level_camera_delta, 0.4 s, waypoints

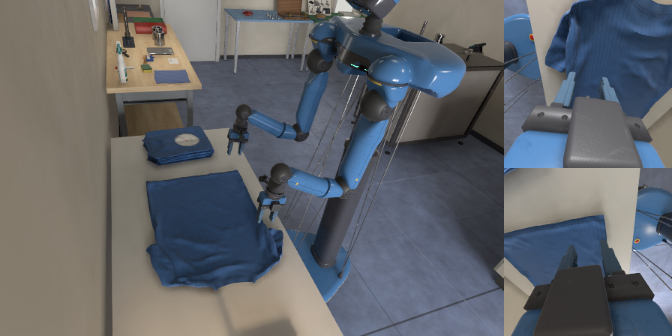R 3 915 1341, -12 99 -4, 94 13 30, 46. L 145 913 894, -13 99 -4, -95 -13 -30, 47. Base. Camera 1061, 6 60 80, 99 -10 0

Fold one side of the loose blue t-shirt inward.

R501499498500500500500 L501500498500500500500 B503480514
